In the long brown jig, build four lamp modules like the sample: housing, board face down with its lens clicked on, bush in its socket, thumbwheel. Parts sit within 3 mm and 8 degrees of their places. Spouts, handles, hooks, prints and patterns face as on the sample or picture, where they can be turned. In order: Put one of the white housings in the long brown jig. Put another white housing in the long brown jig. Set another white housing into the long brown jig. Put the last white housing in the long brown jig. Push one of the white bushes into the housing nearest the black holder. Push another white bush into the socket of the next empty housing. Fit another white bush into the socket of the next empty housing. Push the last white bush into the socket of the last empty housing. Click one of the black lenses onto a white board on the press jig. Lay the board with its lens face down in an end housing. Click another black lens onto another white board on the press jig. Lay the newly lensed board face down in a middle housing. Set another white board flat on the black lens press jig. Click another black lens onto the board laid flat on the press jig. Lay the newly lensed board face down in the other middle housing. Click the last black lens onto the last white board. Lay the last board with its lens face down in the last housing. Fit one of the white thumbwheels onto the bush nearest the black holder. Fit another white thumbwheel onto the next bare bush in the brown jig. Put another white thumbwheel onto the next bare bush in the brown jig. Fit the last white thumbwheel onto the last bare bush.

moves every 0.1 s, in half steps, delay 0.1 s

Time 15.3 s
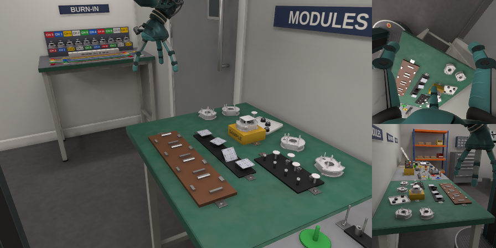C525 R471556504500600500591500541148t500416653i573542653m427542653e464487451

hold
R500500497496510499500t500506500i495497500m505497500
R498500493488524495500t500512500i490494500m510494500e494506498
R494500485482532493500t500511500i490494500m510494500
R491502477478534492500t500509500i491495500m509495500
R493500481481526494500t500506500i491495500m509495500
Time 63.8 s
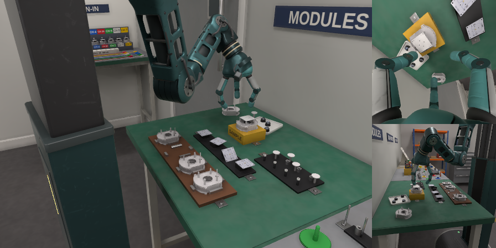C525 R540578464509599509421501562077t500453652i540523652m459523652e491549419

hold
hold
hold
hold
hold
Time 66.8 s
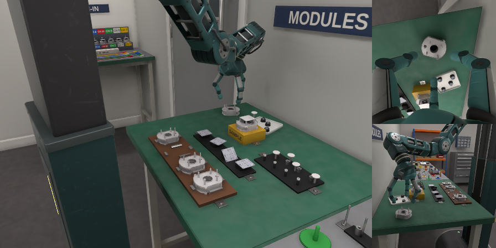C525 R543588504504600503596497472077t500453652i541523652m459524652e516530446

R501524523498536504500
R500514513500520500500
hold
R500502500502500499500
hold
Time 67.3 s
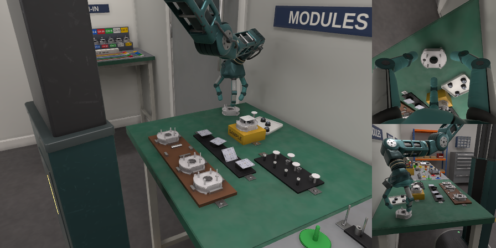C525 R543593510500600499585500447077t500453652i541523652m459524652e518526449

hold
hold
hold
R499508498
R499518498
R499532498
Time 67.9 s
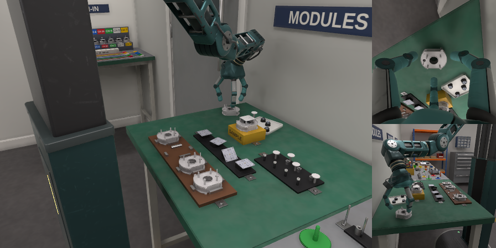C525 R543594509500600500585500448077t500453652i541523652m459524652e517527449

R500538500
R500532500
R500520500
R500510500
hold
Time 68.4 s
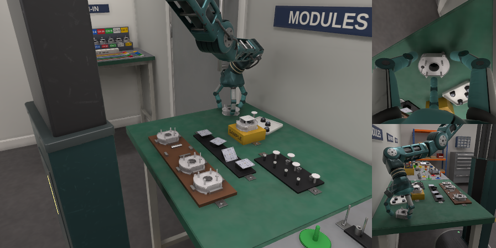C525 R542602509500600500585500448077t500453652i541523652m459524652e519525450

hold
Rt500502500i498499500m502499500
Rt500508500i493496500m507496500
Rt500512500i490494500m510494500
Rt500511500i490494500m510494500
Rt500502500i497498500m503498500
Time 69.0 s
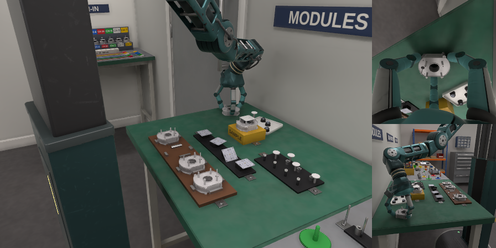C525 R542602509500600500585500448064t500460652i535520652m465520652e519524450

Rt500505498i491495497m509495497
Rt500511497i485491495m515491495
Rt500513496i484491494m516491494
Rm516491495
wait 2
R500484500
R500470500
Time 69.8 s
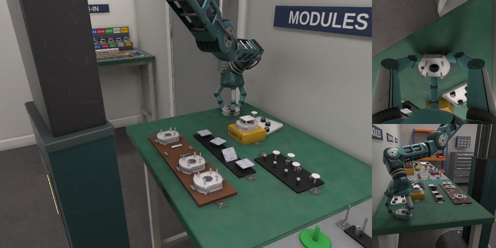C525 R542601509500600500585500448059t500463652i533519652m467519652e519524450

R500476500
hold
hold
hold
B496500500
B485500500
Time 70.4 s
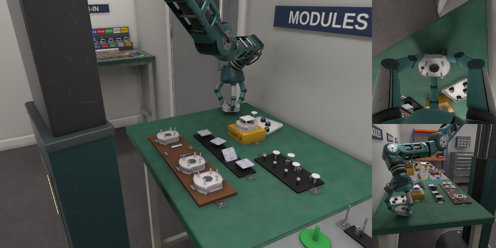C525 R542598509500600500585500448059t500463652i533519652m467519652e518526449

B470500501
B456500502
B447500503
B442500503
B444499503
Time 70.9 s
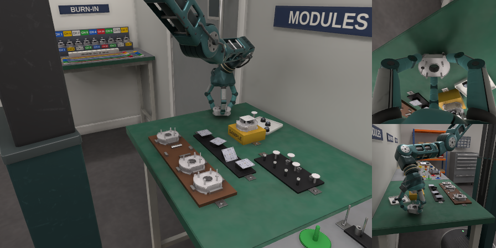C525 R529598499500600500585500447059t500463652i533519652m467519652e504526439

B451499502
B463500500
B477500498
hold
hold
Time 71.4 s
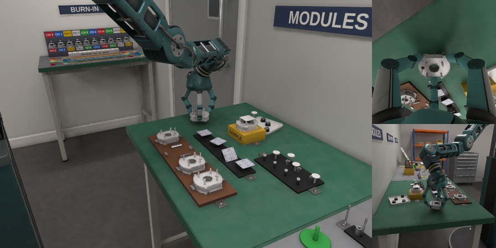C525 R509597486500600500585500448059t500463652i533519652m467519652e485526426

hold
hold
hold
hold
hold
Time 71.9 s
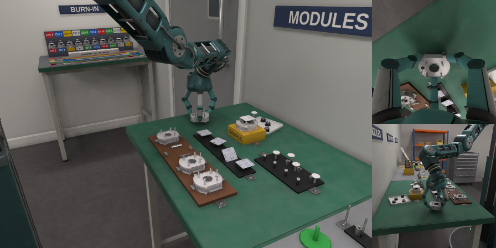C525 R510598487500600500585500448059t500463652i533519652m467519652e485526427

hold
hold
hold
R499494496497490500500
R497488490496480501500
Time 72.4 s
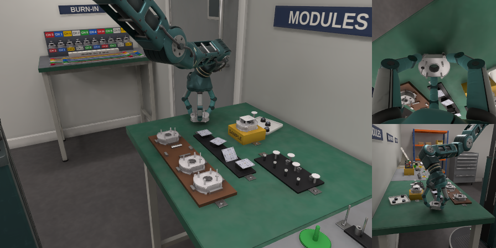C525 R510598487500600500585500448059t500463652i533519652m467519652e485526426

R496484485490468503500
R495486481487458506500
R493484482488456507500
R493486482489460506500
R494488484497470500500
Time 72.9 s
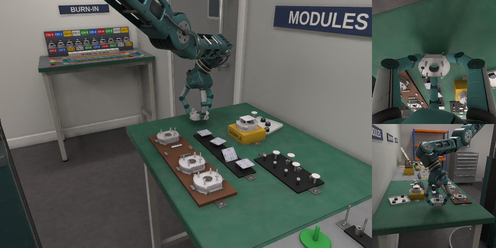C525 R508594483498600492597500475059t500463652i533519652m467519652e489517433

R495492488508476494500
R494496487517480489500
R495496488523480484500
R495496484529476476500
R493494482537472470500
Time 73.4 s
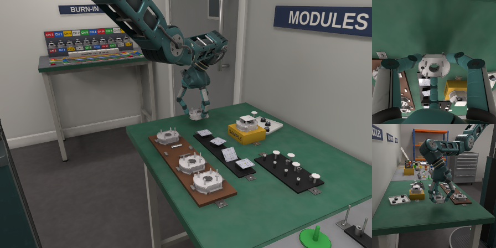C525 R507592480504600498600495496059t500463652i533519652m467519652e483528426

R490488472539464463500
R488482463538454458500
R486476455533446455500
R486474452527440454500
R487476449517436455500
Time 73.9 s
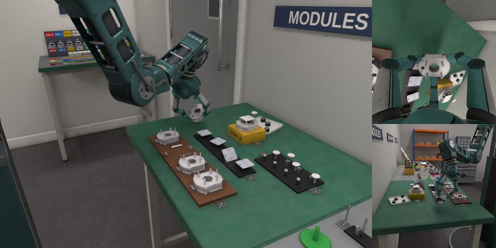C525 R505588472530587540587458526059t500463652i533519652m467519652e465546402

R487480449509434457500
R485486450498434460500
R486492452492434462500
R488496450488434466500
R488498450483434470500
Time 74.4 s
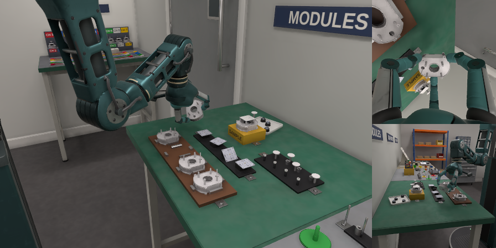C525 R502583459528572564538431562059t500463652i533519652m467519652e453552385

R486500452477432472500
R486500452474432475500
R488500453471432477500
R488504453468430480500
R486508455465428479500
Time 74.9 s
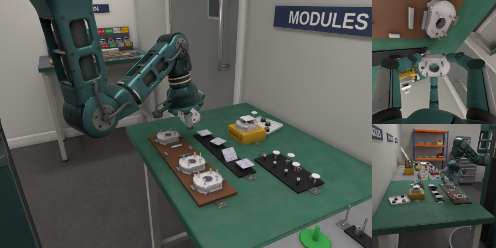C525 R498583446507580559477444579059t500463652i533519652m467519652e449552380

R486510457467428478500
R485516460467426475500
R487522462468426474500
R488524463465424477500
R489524468462426479500
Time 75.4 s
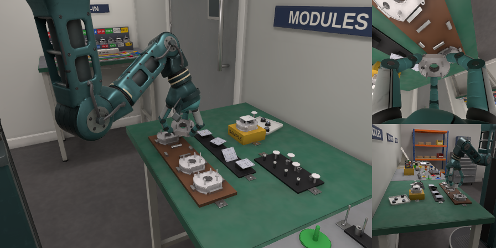C525 R494587435495594535425473560059t500463652i533519652m467519652e446552376

R490528472465436482500
R492530478470450486500
R494526487480468491500
R496520493489484496500
R497512497
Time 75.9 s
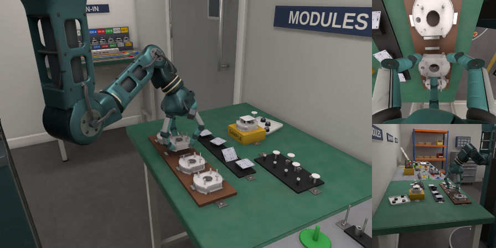C525 R492594427500600502401500512059t500463652i533519652m467519652e444552371

hold
hold
R500500500
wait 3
R500504500
R500506500500498500500
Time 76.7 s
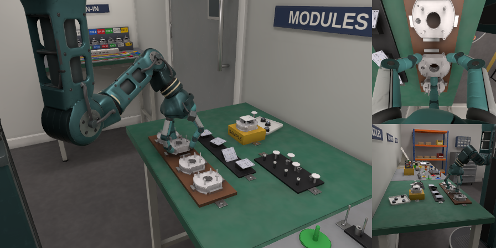C525 R492596426500600500400500510059t500463652i533519652m467519652e444552371

R500512500
R501514502
R501512502
R500508500
R500504500
